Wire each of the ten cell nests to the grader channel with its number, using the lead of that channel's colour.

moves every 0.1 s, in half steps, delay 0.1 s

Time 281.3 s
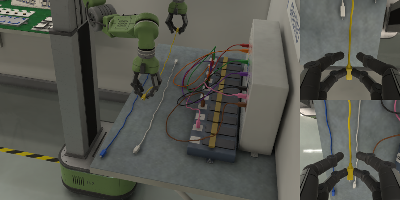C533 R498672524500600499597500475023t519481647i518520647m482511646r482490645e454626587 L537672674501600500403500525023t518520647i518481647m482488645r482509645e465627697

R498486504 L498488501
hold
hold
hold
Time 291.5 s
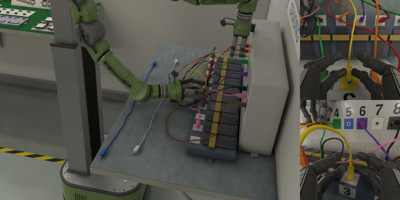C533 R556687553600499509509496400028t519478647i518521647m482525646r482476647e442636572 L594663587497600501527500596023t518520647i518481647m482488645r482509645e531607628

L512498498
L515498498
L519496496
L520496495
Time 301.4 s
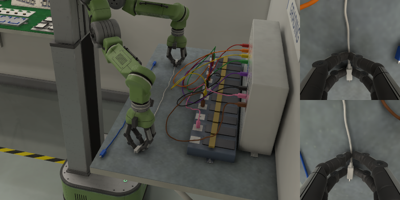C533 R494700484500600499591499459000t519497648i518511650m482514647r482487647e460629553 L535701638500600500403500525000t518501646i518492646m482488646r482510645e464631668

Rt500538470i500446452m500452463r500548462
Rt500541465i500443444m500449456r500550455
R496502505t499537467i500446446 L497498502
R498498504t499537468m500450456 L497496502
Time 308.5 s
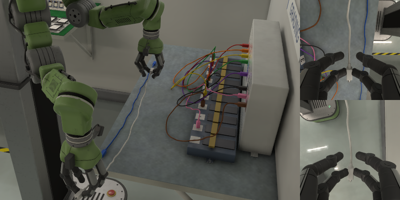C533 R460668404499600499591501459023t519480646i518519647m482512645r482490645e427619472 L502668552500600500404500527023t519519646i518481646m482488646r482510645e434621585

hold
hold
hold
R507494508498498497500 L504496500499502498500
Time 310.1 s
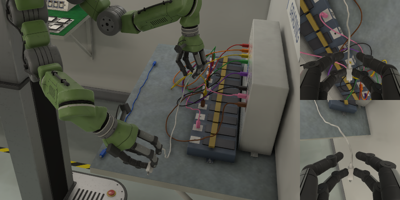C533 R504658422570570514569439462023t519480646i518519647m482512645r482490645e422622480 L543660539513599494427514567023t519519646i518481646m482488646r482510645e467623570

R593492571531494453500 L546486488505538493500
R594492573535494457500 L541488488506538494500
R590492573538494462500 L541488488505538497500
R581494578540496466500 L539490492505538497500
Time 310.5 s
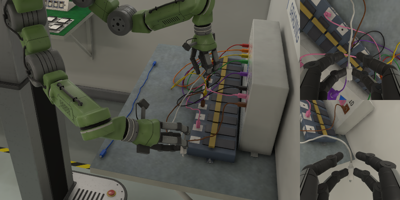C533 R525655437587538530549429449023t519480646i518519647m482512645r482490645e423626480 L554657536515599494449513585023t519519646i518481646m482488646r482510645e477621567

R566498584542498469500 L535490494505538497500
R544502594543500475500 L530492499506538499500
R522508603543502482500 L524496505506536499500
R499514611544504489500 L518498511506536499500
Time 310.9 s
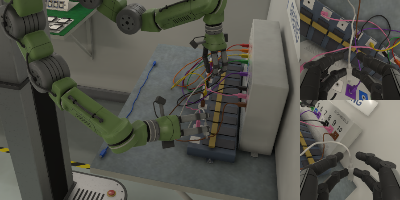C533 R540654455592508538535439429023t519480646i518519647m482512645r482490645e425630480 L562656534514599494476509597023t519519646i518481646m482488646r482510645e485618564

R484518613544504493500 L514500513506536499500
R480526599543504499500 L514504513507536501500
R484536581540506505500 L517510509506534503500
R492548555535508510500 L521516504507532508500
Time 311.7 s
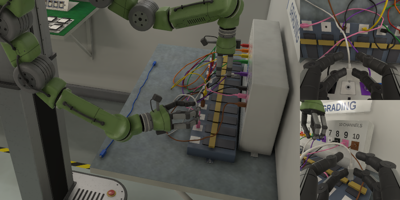C533 R538669485596494527527488404023t519480646i518519647m482512645r482490645e413634486 L571660537505600498524501597023t519519646i518481646m482488646r482510645e496614562

R504536500504502507500 L512510500503504505500
R500522500 L504504500501500502500
R498510501 L500502500
hold
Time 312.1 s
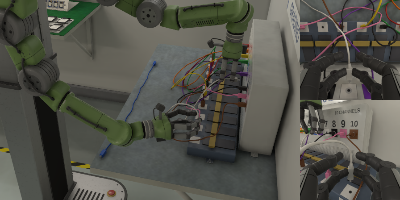C533 R539678485597499525525494403023t519480646i518519647m482512645r482490645e416636485 L574663537498600500528500596023t519519646i518481646m482488646r482510645e502610561

hold
hold
hold
R499508498
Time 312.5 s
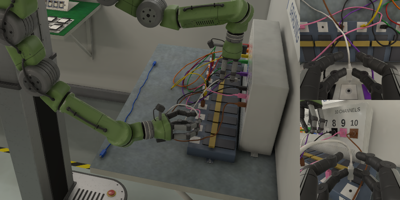C533 R539678485597499525525493403023t519480646i518519647m482512645r482490645e416636485 L574664537499600500528500596023t519519646i518481646m482488646r482510645e502610561

R499518498
R499522498
R497524499
R497520499
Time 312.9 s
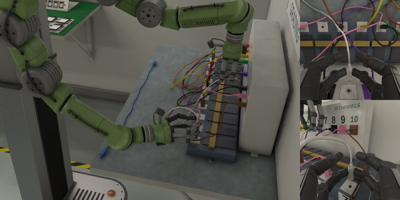C533 R539682485597499525525493403023t519480646i518519647m482512645r482490645e418636484 L574664537499600500528500596023t519519646i518481646m482488646r482510645e502610561

R497516499501500502500
R497512499
R494512501
R494514501499500503500
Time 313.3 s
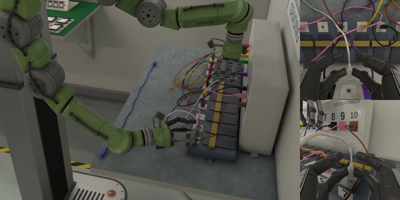C533 R539685485597499525525494403023t519480646i518519647m482512645r482490645e420637484 L574663537499600500528500596023t519519646i518481646m482488646r482510645e502610561

R496518500
R495522499
R493524499500500504500
R494524501
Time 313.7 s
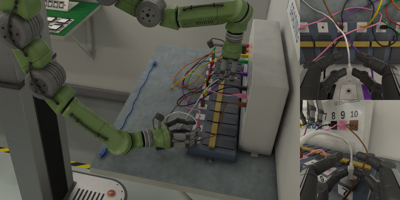C533 R539686485597499525525494403023t519480646i518519647m482512645r482490645e421638484 L574663537499600500528500596023t519519646i518481646m482488646r482510645e502610561

hold
hold
R498514501
R498506501501500502500
R498498501500500500500
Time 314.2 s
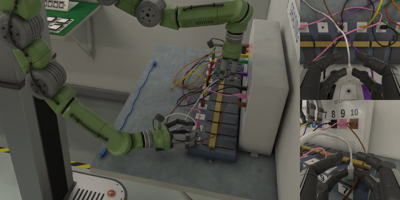C533 R539687485597500525525494403023t519480646i518519647m482512645r482490645e422638483 L574663537499600500528500596023t519519646i518481646m482488646r482510645e502610561

hold
R498498501
hold
hold
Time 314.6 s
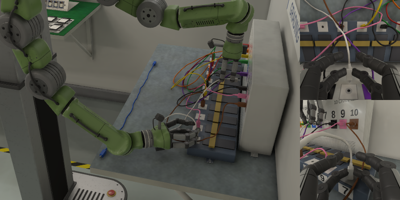C533 R539687485597500525525494403023t519480646i518519647m482512645r482490645e421638484 L574664537499600500528500596023t519519646i518481646m482488646r482510645e502610561

hold
hold
hold
L496498500
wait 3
Rt500498500i500503500m500484491r500516491 L508498498501500502500
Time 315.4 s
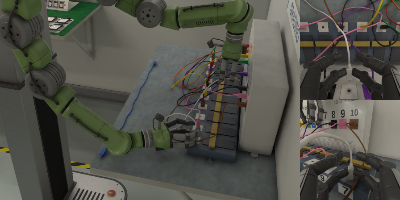C533 R539687485597500525525494403023t519480646i518519647m482512645r482490645e421638484 L574663537499600500528500596023t519519646i518481646m482488646r482510645e502610561

Rm500514502r500483502 L518498495
Rm500516501r500481501 L522496494501502502500
Rm500516502r500480502 L522498494500502504500
Rm500505501r500495501 L518496495
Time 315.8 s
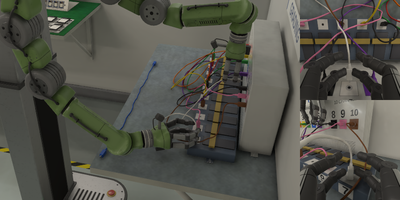C533 R539687485597500525525494403028t519478646i518522647m482520646r482480646e421638484 L577663536497600501528500596023t519519646i518481646m482488646r482510645e506607560

Rm500497500r500503500 L514496497
R498498501501500497500r500506500 L510496497
L508498498
R498500501500500500500m500498500 L510498497
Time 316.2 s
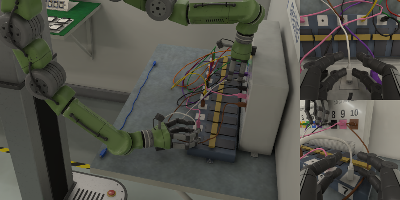C533 R539687485597499525525494403028t519478646i518522647m482524647r482476647e421638484 L581663535495600501528500596023t519519646i518481646m482488646r482510645e510602558

Rr500501500 L514498497
L518496495
L518494495
R502500499 L514498497
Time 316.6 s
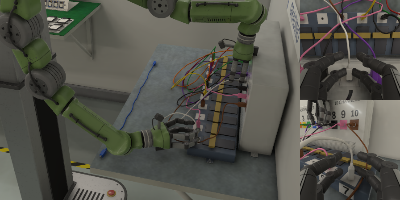C533 R539687485597499525525494403028t519478646i518522647m482522647r482478647e421638484 L583663535495600501529500596023t519519646i518481646m482488646r482510645e513599558

hold
L512500498
L510500497
L502500499
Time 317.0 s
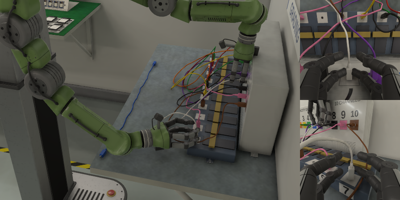C533 R538687485597499525525494403028t519478646i518522647m482522647r482478647e422638483 L583663535495600501529500596023t519519646i518481646m482488646r482509645e513598557

L496498500
L494498501
hold
hold
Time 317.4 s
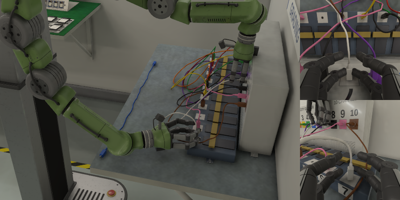C533 R539687485597499525525494403028t519478646i518522647m482522647r482478647e422638483 L583663535496600501528500596023t519519646i518481646m482488646r482510645e512601558

hold
hold
hold
hold
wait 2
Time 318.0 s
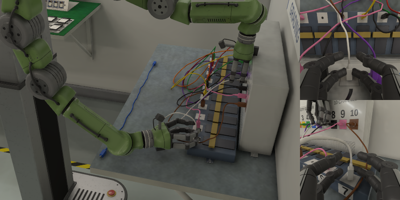C533 R539687485597499525525494403028t519478646i518522647m482522647r482478647e421638484 L583663535496600501528500596023t519519646i518481646m482488646r482510645e512601558

R490498499 Lm500531482r500469482
R480496497 Lm500501500r500499500
R468492493 L494498501t500501500i500499500m500499500r500501500
R460488490 L494498501t500502500i500498500m500499500
R457484490 L494488501t500503500i500497500m500499499r500500499
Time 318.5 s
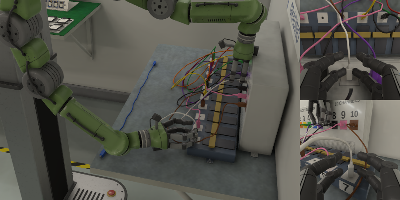C533 R536686484597499525525494403028t519478646i518522647m482522647r482478647e418637485 L583663535496600501528500596023t519519646i518480646m482486647r482512646e511601558

R460476490 L493474499t500504500i500496500m500499499r500501499
R461468492 L489462493502498499500t500501500i500498500m500498500r500501499
R466464492 L485458478t500499500i500501500m500496500r500504500
R474470494 L480470449500498500500t500499500i500501500m500494501r500508501
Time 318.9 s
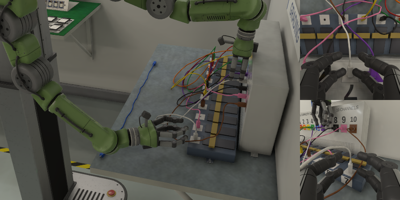C533 R527682482597499525525494403028t519478646i518522647m482522647r482478647e409635488 L581658534496600501528500596030t519523646i518477646m482485646r482513645e510600558

R484480496e490494506 L477486423e496490461
R492490498e498492501 L475494408500498500500
Re502496499 L475500408m500498500r500503500
L481512430
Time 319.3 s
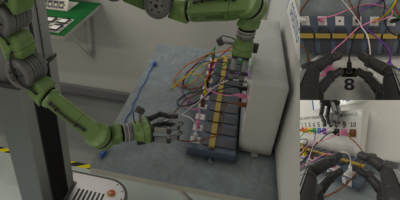C533 R523677481597499525525494403028t519478646i518522647m482522647r482478647e405633491 L577654519496600501526500596028t519522646i518478646m482479647r482520646e510598550

L490524458499498498500r500501500
L496530481
L498532497
L498524504
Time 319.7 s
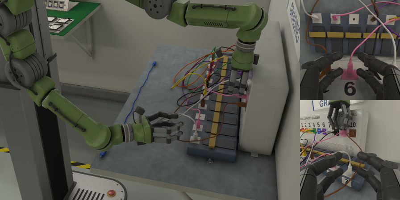C533 R523677480597499525525494403028t519478646i518522647m482522647r482478647e405633491 L575659508496600502525499597028t519522646i518478646m482478646r482522646e509596544

L498514504
L498504501500498500500
hold
hold
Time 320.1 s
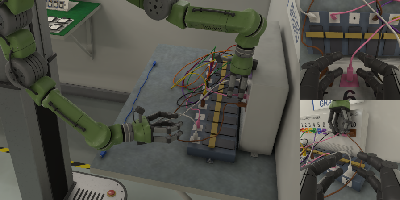C533 R523677481597499525525494403028t519478646i518522647m482522647r482478647e405633491 L575663508496600501525500597028t519522646i518478646m482478646r482522646e510596544

hold
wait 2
L498498504
L499498503
L499498503
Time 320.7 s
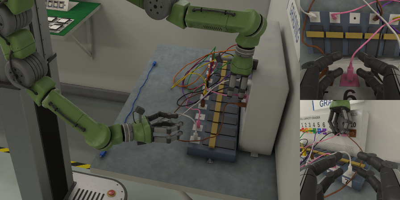C533 R523677481597499525525494403028t519478646i518522647m482522647r482478647e405633491 L575663508496600501525500597028t519522646i518478646m482478646r482522646e510596544

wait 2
Lt500498500i500502500m500502500r500498500
Lt500496500i500505500m500505500r500496500
Lt500496500
Lt500496500i500505500m500505500r500496500
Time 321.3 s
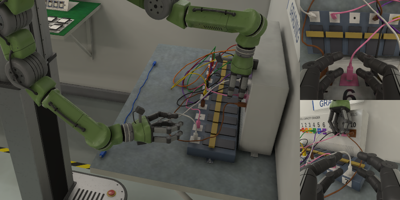C533 R523677481597499525525494403028t519478646i518522647m482522647r482478647e405633491 L575663508496600501525500597024t519520646i518480646m482480646r482520646e510596544

Lt500496500i500505500m500505500r500496500
Lt500496500i500505500m500505500r500496500
Lt500496500i500505500m500505500r500496500
Lt500496500i500505500m500505500r500496500
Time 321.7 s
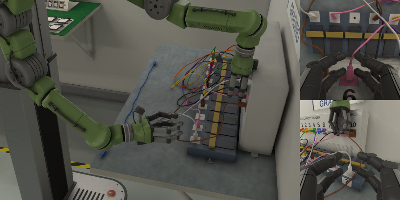C533 R523677481597499525525494403028t519478646i518522647m482522647r482478647e405633491 L575663508496600501525500597013t519515646i518486647m482486647r482515646e510596544

Lt500496500i500505500m500500499r500496500
Lt500496500i500505500m500500499r500501500
Lt500496500i500505500
Lt500496500i500505500
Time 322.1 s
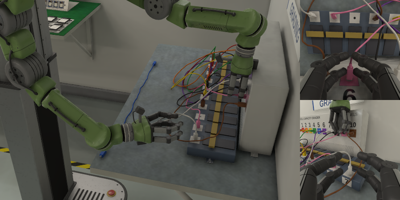C533 R523677481597499525525494403028t519478646i518522647m482522647r482478647e405633491 L575663508496600501525500597002t519509646i518491647m482486647r482514647e510596544

Li500501500r500499500
Lt500491495i500515492m500515494r500484494
Lt499486492i500523487m500523489r500476489
Lt500493496i500512494m500512495r500488495
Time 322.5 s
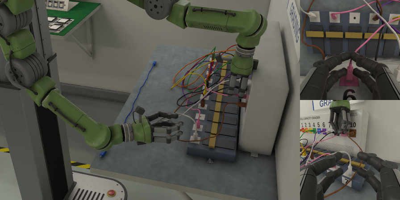C533 R523677481597499525525494403028t519478646i518522647m482522647r482478647e405633491 L575663508496600501525500597000t519506646i518495646m482488646r482512646e510596544

Lt500500499i500503499m500503499r500497499
Li500502499
Lt500500499
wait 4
Lt500498500
hold
hold
Lt500509501i500490501
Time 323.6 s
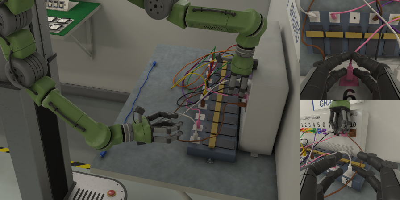C533 R523677481597499525525494403028t519478646i518522647m482522647r482478647e405633491 L575663508496600501525500597000t519508646i518495646m482487646r482513646e510596544

Lt500511500i500487500
Li500487500
Lt500504500
hold
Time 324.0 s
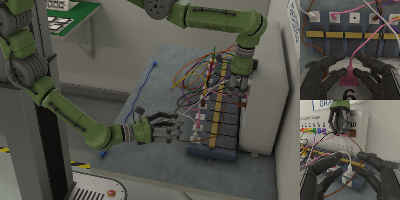C533 R523677481597499525525494403028t519478646i518522647m482522647r482478647e405633491 L575663508496600501525500597020t519519646i518483646m482487646r482513646e510596544

hold
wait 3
Lm500518491r500482491
Lm500519490r500480490
hold
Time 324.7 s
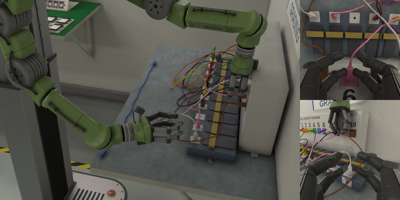C533 R523677481597499525525494403028t519478646i518522647m482522647r482478647e405633491 L575663508496600501525500597023t519519646i518480646m482488646r482512646e510596544

hold
hold
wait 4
L502498499499498498500
L505500497498494497500
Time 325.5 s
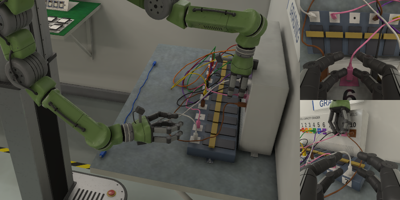C533 R523677481597499525525494403028t519478646i518522647m482522647r482478647e405633491 L575663508496600501525500597023t519519646i518480646m482488645r482512646e510596544

L510498497
L514496497
hold
L511498499
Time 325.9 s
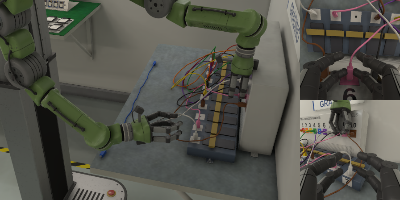C533 R523677481597499525525494403028t519478646i518522647m482522647r482478647e405633491 L576663508497600501522500597023t519519646i518480646m482489645r482512645e511595544

L509500500
L506500499
L497498502
L490496503
